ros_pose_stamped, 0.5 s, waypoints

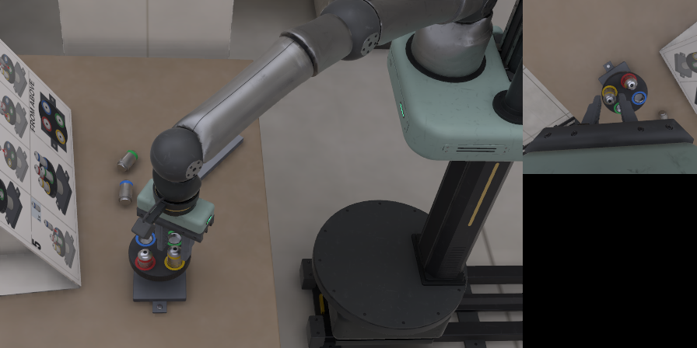R 591 477 119, 0 0 -100, 88 -48 0, 32. Camera 614 1301 1273, -11 -64 -76, -99 7 9
pose: {position: {x: 0.5912, y: 0.4766, z: 0.1191}, orientation: {x: -0.859, y: -0.512, z: -0.002, w: 0.001}}
gripper: {position: 0.0317}

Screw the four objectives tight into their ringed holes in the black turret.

pose: {position: {x: 0.6077, y: 0.4254, z: 0.1491}, orientation: {x: -0.647, y: -0.756, z: -0.094, w: -0.036}}
